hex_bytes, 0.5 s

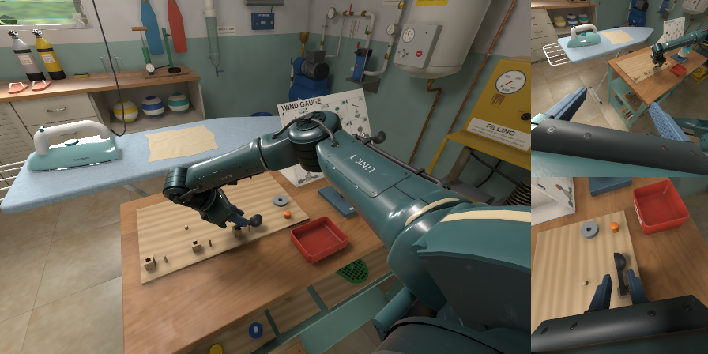R -66 466 456, 56 77 29, 46 0 -89, 28. L -514 143 -31, 18 53 83, 96 9 -27, 110. Base. Head -35 36. Camera 534, 0 58 81, 100 0 0

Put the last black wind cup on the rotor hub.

7A78008A9800800800BEF800800800800800800000800800800800800
